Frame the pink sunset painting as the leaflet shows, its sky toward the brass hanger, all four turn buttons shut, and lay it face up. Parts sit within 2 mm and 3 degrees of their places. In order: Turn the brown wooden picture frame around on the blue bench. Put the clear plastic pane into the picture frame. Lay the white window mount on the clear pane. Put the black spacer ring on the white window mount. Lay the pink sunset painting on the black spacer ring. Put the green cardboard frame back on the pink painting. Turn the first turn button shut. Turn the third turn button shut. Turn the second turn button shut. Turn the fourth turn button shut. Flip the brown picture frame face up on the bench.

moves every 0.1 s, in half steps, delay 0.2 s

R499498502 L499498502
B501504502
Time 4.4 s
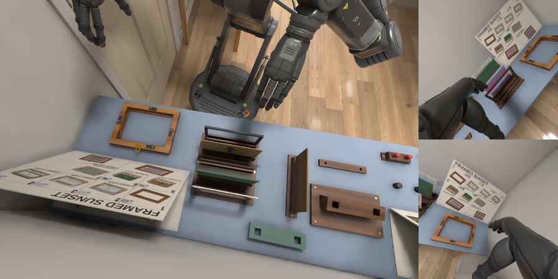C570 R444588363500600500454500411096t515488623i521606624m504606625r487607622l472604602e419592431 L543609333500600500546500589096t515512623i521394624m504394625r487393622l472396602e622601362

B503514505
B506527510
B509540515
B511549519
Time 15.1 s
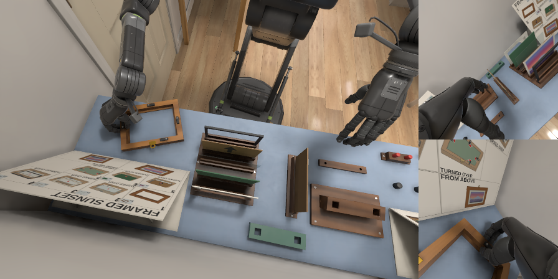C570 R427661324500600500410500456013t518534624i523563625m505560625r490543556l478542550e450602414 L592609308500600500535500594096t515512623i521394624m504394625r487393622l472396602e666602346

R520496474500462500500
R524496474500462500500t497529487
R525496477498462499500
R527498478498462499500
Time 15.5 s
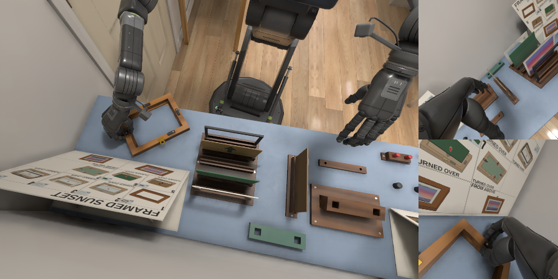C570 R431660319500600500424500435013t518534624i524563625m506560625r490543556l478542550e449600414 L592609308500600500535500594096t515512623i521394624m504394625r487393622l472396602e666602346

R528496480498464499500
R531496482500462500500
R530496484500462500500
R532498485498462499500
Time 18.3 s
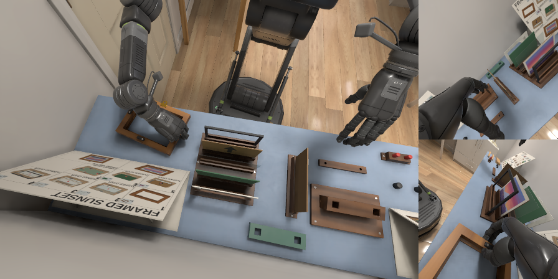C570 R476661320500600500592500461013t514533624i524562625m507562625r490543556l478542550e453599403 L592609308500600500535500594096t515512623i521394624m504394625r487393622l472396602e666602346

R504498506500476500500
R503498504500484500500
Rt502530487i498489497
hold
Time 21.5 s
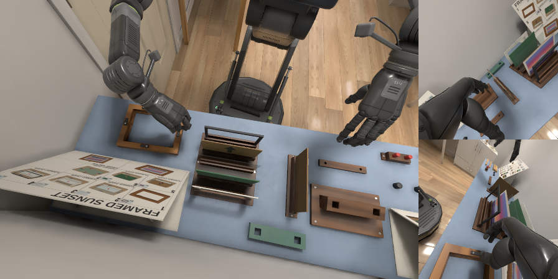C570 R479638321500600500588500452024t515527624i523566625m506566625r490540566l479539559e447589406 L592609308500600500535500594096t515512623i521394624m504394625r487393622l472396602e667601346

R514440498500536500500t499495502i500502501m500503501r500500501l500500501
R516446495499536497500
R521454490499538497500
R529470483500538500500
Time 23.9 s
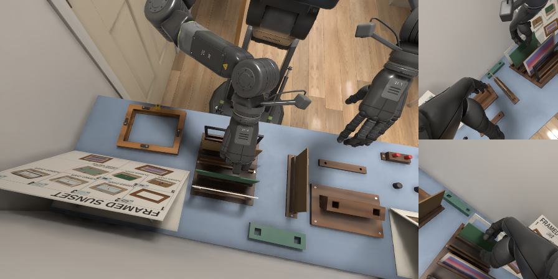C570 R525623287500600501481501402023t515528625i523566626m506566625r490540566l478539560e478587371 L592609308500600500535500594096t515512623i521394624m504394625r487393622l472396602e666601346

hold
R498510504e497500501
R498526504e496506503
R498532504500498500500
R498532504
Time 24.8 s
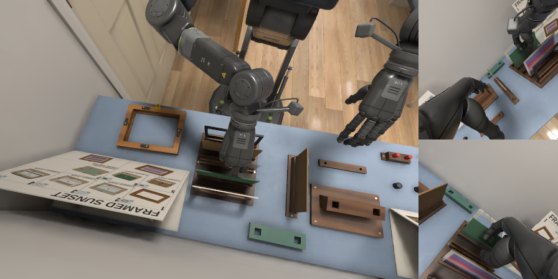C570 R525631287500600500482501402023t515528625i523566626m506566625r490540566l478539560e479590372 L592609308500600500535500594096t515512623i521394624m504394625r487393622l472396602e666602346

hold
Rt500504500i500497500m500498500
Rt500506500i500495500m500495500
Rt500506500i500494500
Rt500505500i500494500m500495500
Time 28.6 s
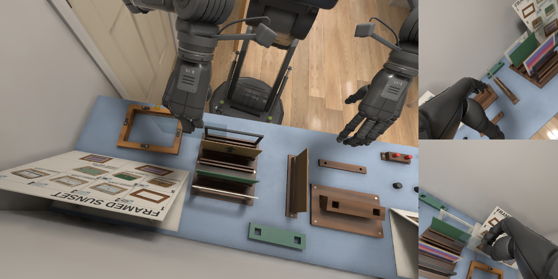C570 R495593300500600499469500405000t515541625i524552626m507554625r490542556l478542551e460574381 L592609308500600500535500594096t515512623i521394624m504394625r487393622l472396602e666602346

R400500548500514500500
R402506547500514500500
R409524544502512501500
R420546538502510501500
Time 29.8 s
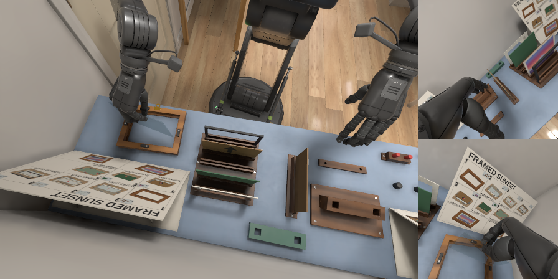C570 R457624318500600500452500412000t515541624i524552626m507554625r490543556l478542551e442585414 L592609308500600500535500594096t515512623i521394624m504394625r487393622l472396602e666601346

Rt504515495
hold
hold
hold
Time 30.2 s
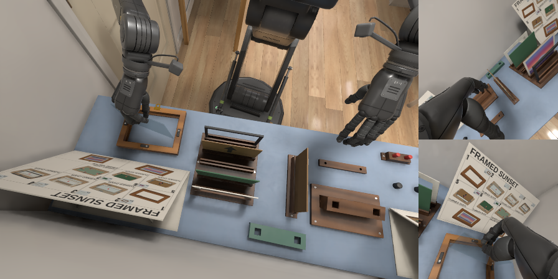C570 R457625318500600500452500412000t515541625i524552626m507554625r490543556l478542551e442586414 L592609308500600500535500594096t515512623i521394624m504394625r487393622l472396602e666601346

hold
R502498501
hold
R502498501
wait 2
R501500503497510501500
R501504503496518504500
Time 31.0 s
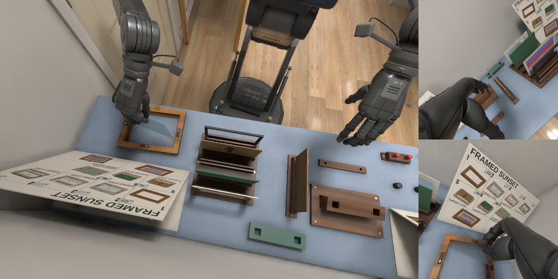C570 R457625318500600500452500412000t515541625i524552626m507554625r490543556l478542551e442586414 L592609308500600500535500594096t515512623i521394624m504394625r487393622l472396602e666601346

R503508504496520507500
R502510505496522509500
R501514503496516507500
R500518500499508502500
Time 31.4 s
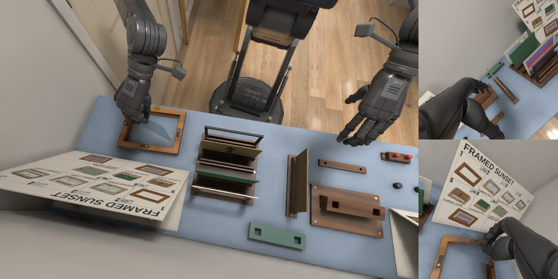C570 R457627318496600498441495419000t516541625i524552626m507554625r490543556l478542551e444588413 L592609308500600500535500594096t515512623i521394624m504394625r487393622l472396602e666601346

R500520500500502500500
R499520497499498502500
R500512491500490500500
R501502485500480500500
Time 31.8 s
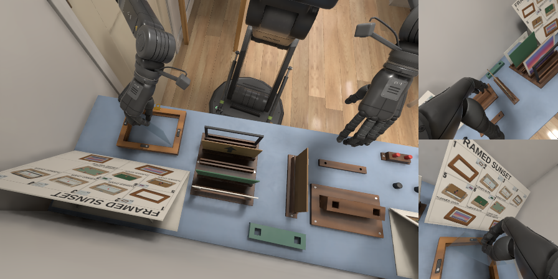C570 R457631318494600496437493423000t516541625i524552626m507554625r490543556l478542551e445591412 L592609308500600500535500594096t515512623i521394624m504394625r487393622l472396602e666601346

R498498477500472500500
R498498472500466500500
R499496475495464502500e493488505
R499496484489462504500
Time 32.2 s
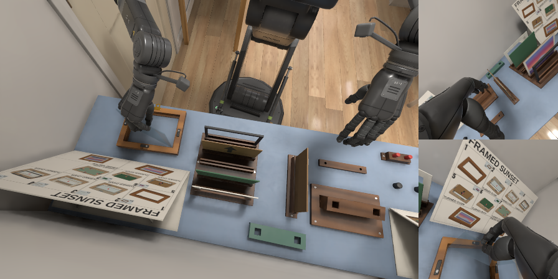C570 R457633313494600496451494413000t516541625i524552626m507554625r490543556l478542551e445590412 L592609308500600500535500594096t515512623i521394624m504394625r487393622l472396602e666601346

R498498499485466504500
R501502512479472503500
R502504528469484504500
R505508543464496504500
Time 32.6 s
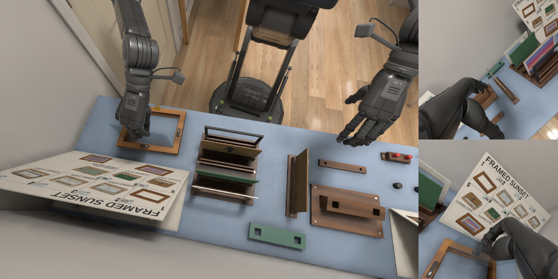C570 R457633310494599486475485404000t516541625i524552626m507554625r490543556l478542551e442589418 L592609308500600500535500594096t515512623i521394624m504394625r487393622l472396602e666601346

R508512547464502504500
R508514542467504504500
R506512532474502503500
R504510522483502503500t503512496i498493498m499495498
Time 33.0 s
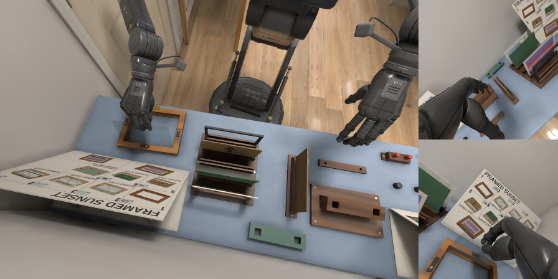C570 R457634317492593464480463409000t516541625i525553626m507554625r490543556l478542551e441592431 L592609308500600500535500594096t515512623i521394624m504394625r487393622l472396602e666601346

R503508517490502502500t501504499i499498499m500498499
R502506514t500499500i500501500m500501500
R501504512500500500500t500499500
R500502509t500498500i500502500m500502500
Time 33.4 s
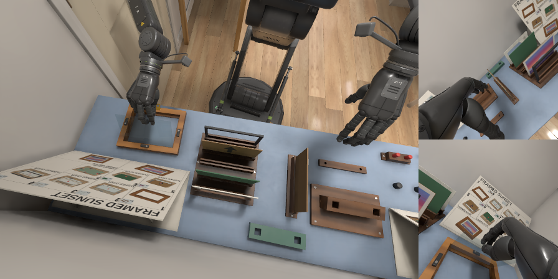C570 R458637322490587451479450416000t516540625i524553626m506555625r490543556l478542551e443596440 L592609308500600500535500594096t515512623i521394624m504394625r487393622l472396602e666601346

R501502512t500498500i500503500m500503500
R503502513i500502500m500502500
R501504516504498500500t500494500i500508500m500507500r500499502l500499502
R502508519510496498500t500499500i500502500m500501500r500500503l500498504
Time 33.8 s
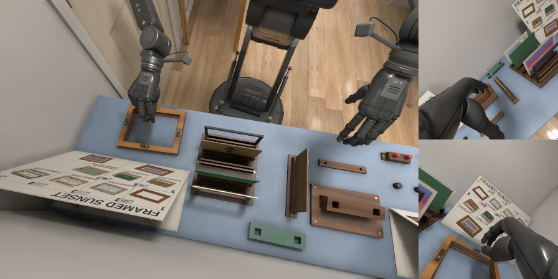C570 R458638324490587451479450416003t515538625i524555626m507557625r490543556l478542551e443596443 L592609308500600500535500594096t515512623i521394624m504394625r487393622l472396602e666601346

R503512517513496497500t500495499i499506499m500506500r500499504l500499503
R504518515513496497500t500499499i499501499m500501500r500497504l501498503
R502520514512496499500t500494499i499506499m500507500r500497504l501498503
R503522513512496499500t500498500i500502500m500502500r500498503l501499503
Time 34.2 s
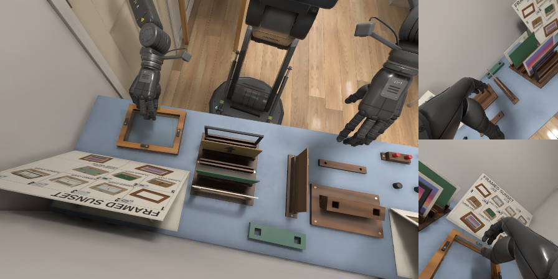C570 R459640328492590456480455413012t515534625i524560626m507561625r490542559l478540554e441593444 L592609308500600500535500594096t515512623i521394624m504394625r487393622l472396602e666601346

R504524511512496499500t500493500i500507500m500507500r500500502l501499502
R503526508513496497500t500497500i500503500m500503500r500500502l500500502
R502526505513496497500t500492500i500508500m500508500l500500502
R502526505512496499500t500497500i500502500m500502500r500500502
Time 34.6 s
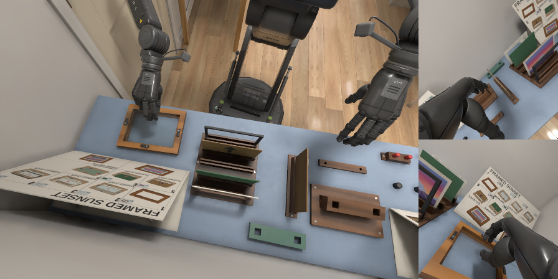C570 R459645331494593464483463408022t515528624i524565625m507567625r490539563l479539557e441592444 L592609308500600500535500594096t515512623i521394624m504394625r487393622l472396602e666601346

R501524503509496500500t500492500i500507500m499506500r500501501e497494487
R500522500507496499500t500495500i500502500m499501500r500501501l500500501
R500516496507498499500t500490499i500507500m500507500
R501512498507498499500t500492499i500505500m500504500
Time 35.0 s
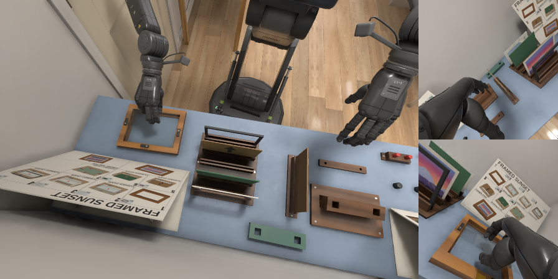C570 R460651333496596472485472405036t515521624i524571625m507573625r490539565l479539559e440591441 L592609308500600500535500594096t515512623i521394624m504394625r487393622l472396602e666601346

R502506501i500505500
R501502503t500500501
R502498505t500503501
R502496510t500504501
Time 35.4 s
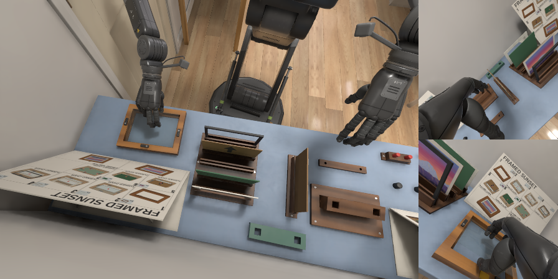C570 R460655333497597476487476404052t515511624i524578625m506578625r490540566l478539560e440591439 L592609308500600500535500594096t515512623i521394624m504394625r487393622l472396602e666601346

R501498512t500504500
R501498512
R504498511
R504498511
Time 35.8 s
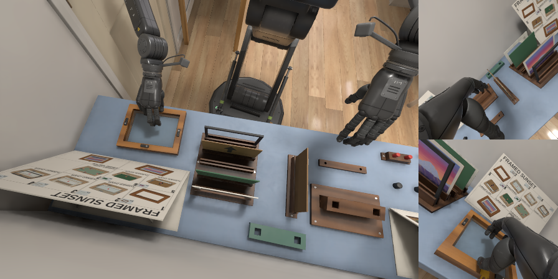C570 R460654334497597476487476404050t515514625i524579625m506579625r490540566l478539560e440591441 L592609308500600500535500594096t515512623i521394624m504394625r487393622l472396602e667601346

hold
R501500503
hold
hold
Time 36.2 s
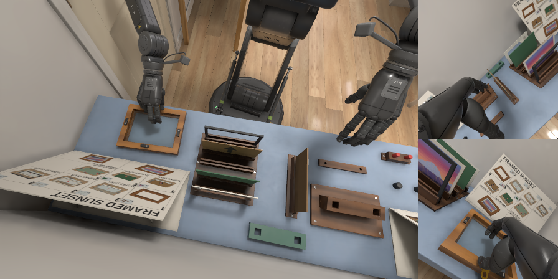C570 R460654336497597476487476404049t515515624i524579625m506579625r490540566l478539560e440590442 L592609308500600500535500594096t515512623i521394624m504394625r487393622l472396602e667601346

hold
hold
hold
R501500498
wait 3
R500472500
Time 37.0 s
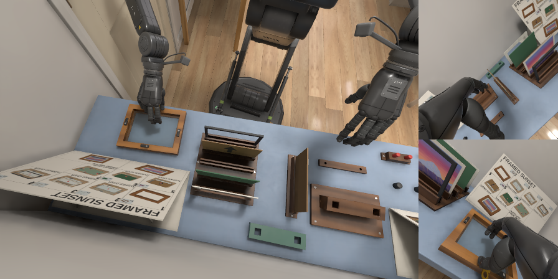C570 R460655336497597476487476404049t515515624i524579625m506579625r490540566l478539560e440590442 L592609308500600500535500594096t515512623i521394624m504394625r487393622l472396602e667601346

R504444500503500499500t500503500i500497500m500497500
R520420496t500508500i500492500m500491500
R539412493505502498500t500512500i500488500m500488500
R560412488507502499500t500503500i500499500m500499500
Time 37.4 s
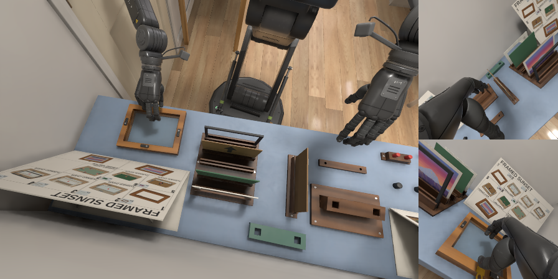C570 R461647336497597477487477404046t515517624i524577625m506577625r490540566l478539560e439587442 L592609308500600500535500594096t515512623i521394624m504394625r487393622l472396602e666601346

R573422483507500499500t501508499i500497500m500497499r500500498l501501498
R579430472507500499500t500502500i500496500m500497500r499500500l501500500
R581438460510502498500t500503499i500497499m500497499e514514406
R579452441510502498500t500507498i499495499m500495499r500500499l500500499e524514385
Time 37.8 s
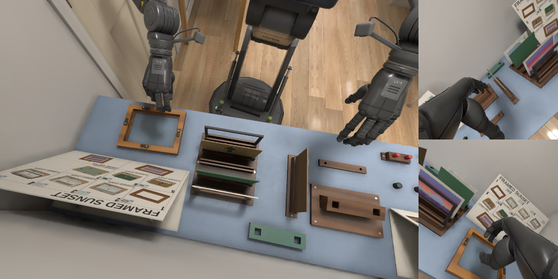C570 R477627332498598482485482403027t515527624i524569625m506568625r490540565l479539559e439586432 L592609309500600500535500594096t515512623i521394624m504394625r487393622l472396602e666601346

R572468424509502500500t500501500i500499500m500499500r500500501l500501500
R565484412507502499500t500505499i500497500m500498500r500500499l500500499
R557496405507500499500t501508498i500496499m500496499r500500497l500500498
R553502404507500499500t500498500i500501500m500500501r500500501l500500501
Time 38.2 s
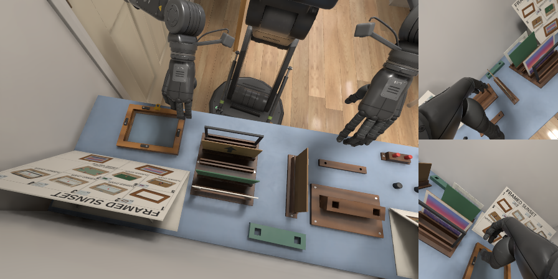C570 R491620319498599488484488402021t515530623i523566625m506565625r490540565l479539559e444589412 L592609308500600500535500594096t515512623i521394624m504394625r487393622l472396602e666602346

R552504405507502499500t500494502i500502501m500502501
R549504406505502498500t499493502r500500502
R551504403505500498500e576482415
R549504404505500498500
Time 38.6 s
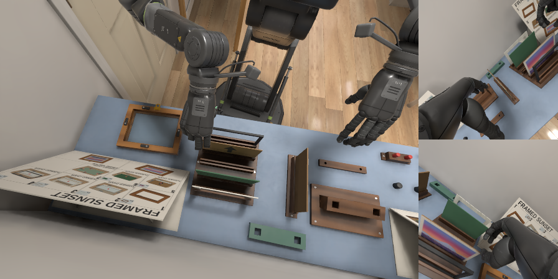C570 R505621296499600496483495402023t515528624i523566625m506566625r490540566l478539560e462590385 L592609308500600500535500594096t515512623i521394624m504394625r487393622l472396602e666602346

R548504405504502500500
R545504411
R540502420498502499500
R530502441
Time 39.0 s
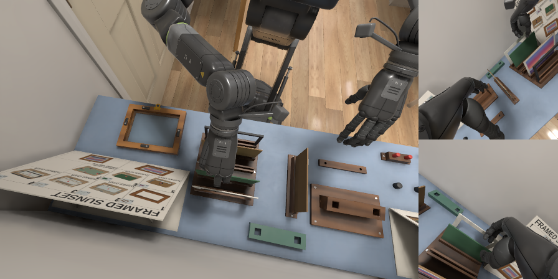C570 R516622275500600501483501402023t515528624i523566625m506566625r490540566l478539560e482584368 L592609308500600500535500594096t515512623i521394624m504394625r487393622l472396602e666602346

R517502462497500501500
R505500480e527484487
R501498494e507486495
R497498501
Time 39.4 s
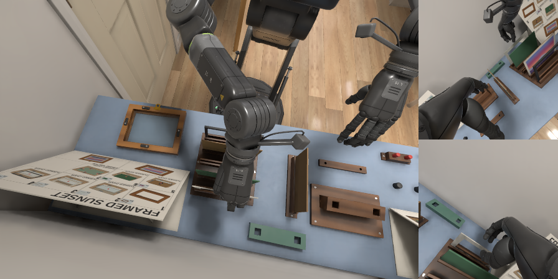C570 R521623265500600501483501402023t515528624i523566625m506566625r490540566l479539560e494580363 L592609308500600500535500594096t515512623i521394624m504394625r487393622l472396602e666602346

hold
hold
hold
hold
hold
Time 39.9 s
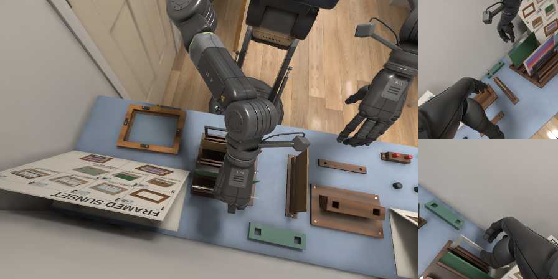C570 R521623265500600500482500402023t515528624i523566625m506566625r490540566l478539560e494579362 L592609308500600500535500594096t515512623i521394624m504394625r487393622l472396602e666601346

R496496504
hold
hold
hold
R498512504
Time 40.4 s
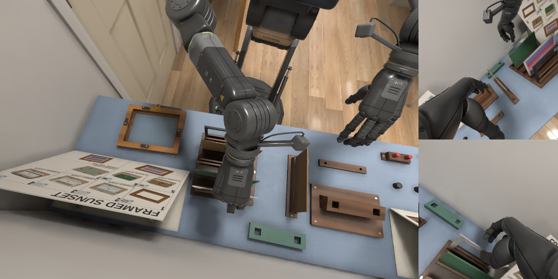C570 R521623265500600500482500402023t515528624i523566625m506566625r490540566l478539560e494579362 L592609308500600500535500594096t515512623i521394624m504394625r487393622l472396602e666601346

R498526504
R498532504
R498532504
R498530504
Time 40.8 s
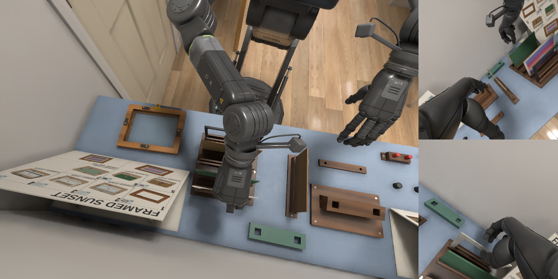C570 R521627265500600500482500402023t515528624i523566625m506566625r490540566l478539560e494580363 L592609308500600500535500594096t515512623i521394624m504394625r487393622l472396602e666601346

R498522504
R498512504
hold
hold
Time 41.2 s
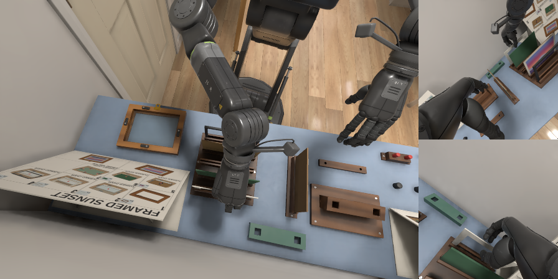C570 R520633265500600500482500402023t515528624i523566625m506566625r490540566l479539560e495583363 L592609308500600500535500594096t515512623i521394624m504394625r487393622l472396602e666601346

Rt500503500i500497500m500497500
Rt500505500i500495500m500495500
Ri500495500m500495500
Rt500504500i500495500m500495500
Rt500504500i500495500m500495500
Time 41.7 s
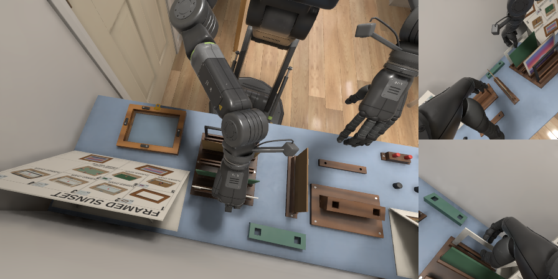C570 R520633265500600500482500402018t515530624i523563626m506564625r490540566l478539560e495584363 L592609308500600500535500594096t515512623i521394624m504394625r487393622l472396602e666601346

Ri500494500m500495500
Rt500504500i500494500m500494500
Rt500504500i500494500m500494500
Rt500504500i500495499m500495499
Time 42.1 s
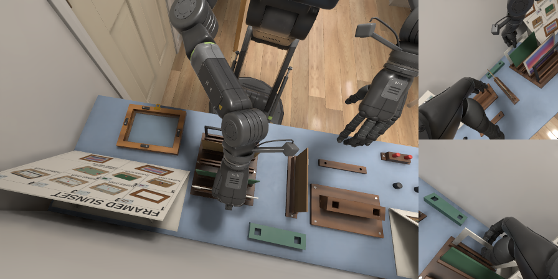C570 R520633265500600500482500402007t515535624i524557626m506557626r490540566l479539560e495584363 L592609308500600500535500594096t515512623i521394624m504394625r487393622l472396602e666601346

Rt500502500
Rt500505498l500500499
Rt501511496i499495498m500496498r500500497l500500497
Rt501515494i498493497m499494496l501500497
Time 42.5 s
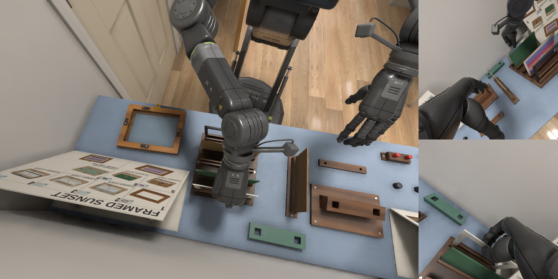C570 R520633265500600500482500402000t515537625i524552625m506552625r490540566l478539560e495584363 L592609308500600500535500594096t515512623i521394624m504394625r487393622l472396602e666601346

Rt501513495r500500497
Rt501513495m499493496r500500497l501501498
Rm500493497l501501498
Rr500500497l500500498
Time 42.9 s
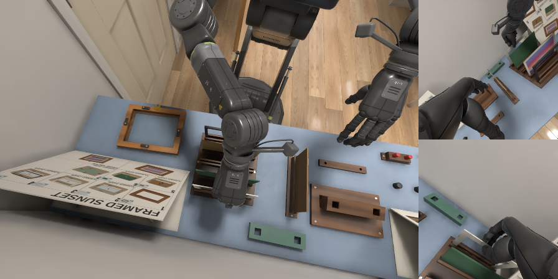C570 R520633265500600500482500402000t515539624i524551625m506552625r490540562l479540556e495584363 L592609308500600500535500594096t515512623i521394624m504394625r487393622l472396602e666601346

R498494504m500494497r500500497l500500498
R498474504
R499448502r500501498l500501498
R499430502
R498418504
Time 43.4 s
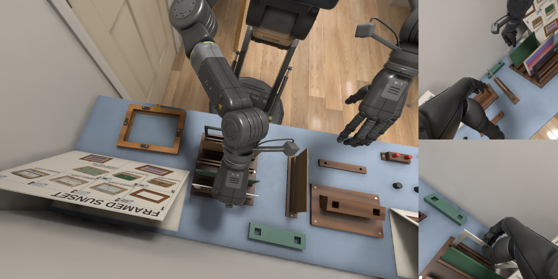C570 R520631265500600500482500402000t515539624i524551625m506552625r490540559l479540554e494583363 L592609308500600500535500594096t515512623i521394624m504394625r487393622l472396602e666601346

R499404502501500498500t502513495r500501499l500501498
R499394502e498440490
R500388504
R497390510500502500500r499501499
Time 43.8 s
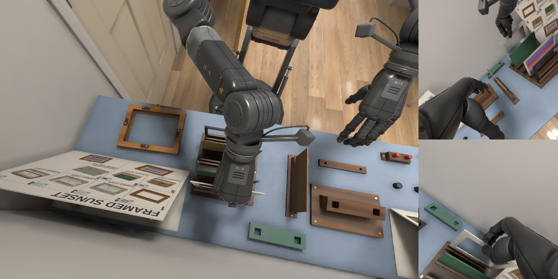C570 R520611265501600500482500402000t515539624i524551625m506552625r490541557l478541551e493572361 L592609308500600500535500594096t515512623i521394624m504394625r487393622l472396602e666601346

R492414538500504500500
R483440570500508500500
R461478586500512500500
R444510588503514499500e414528546
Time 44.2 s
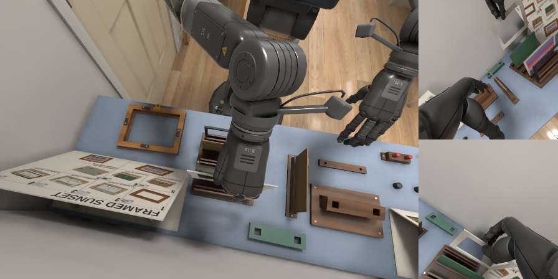C570 R520590271500600500480500402000t515539624i524551625m506552625r490542556l478542551e486565363 L592609308500600500535500594096t515512623i521394624m504394625r487393622l472396602e666601346

R427532578503512499500e418534551
R416540565502512501500e425534556
R413542557501512498500e433534558
R411542556503512499500e437532562
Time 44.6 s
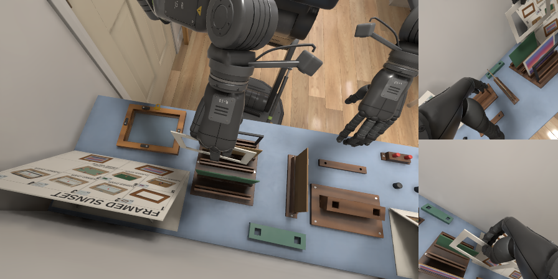C570 R506593288500600499471499404000t515539624i524551625m506552625r490542556l478542551e467572374 L592609308500600500535500594096t515512623i521394624m504394625r487393622l472396602e666601346

R410542558502512501500e439526568
R412538554500510500500
R411540556500512500500
R414540555500512500500
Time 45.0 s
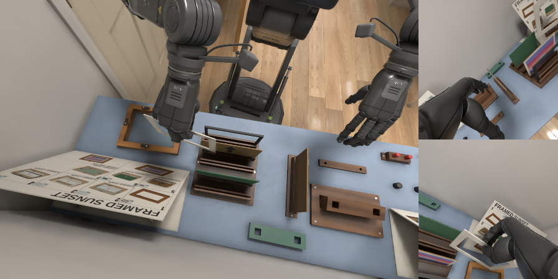C570 R487602299500600500462500407000t515539624i524551625m506552625r490542556l478542551e454578389 L592609308500600500535500594096t515512623i521394624m504394625r487393622l472396602e667601346

R414540555502512501500
R415542553503512499500
R427550546501510498500
R444558537500506500500e480512557
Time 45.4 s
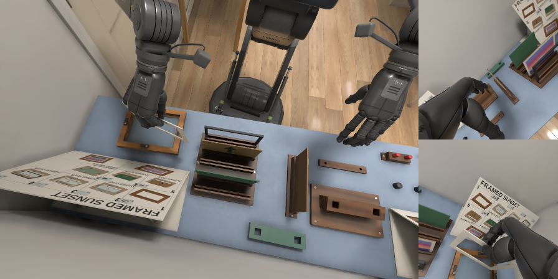C570 R468611311500600500454500411000t515539624i524551625m506552625r490542556l478542551e445582405 L592609308500600500535500594096t515512623i521394624m504394625r487393622l472396602e667601346

R469552522499504502500e489508535
R488540510
R499520502
R502508501
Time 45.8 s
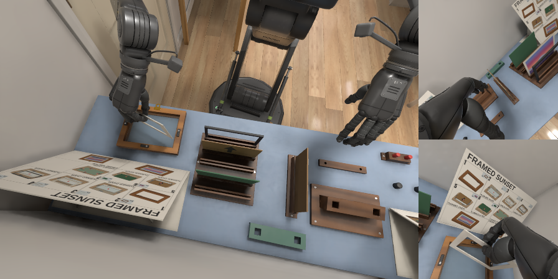C570 R457623317500600500450500413000t515539624i524551625m506552625r490542556l478542551e442585413 L592609308500600500535500594096t515512623i521394624m504394625r487393622l472396602e666602346

hold
hold
hold
hold
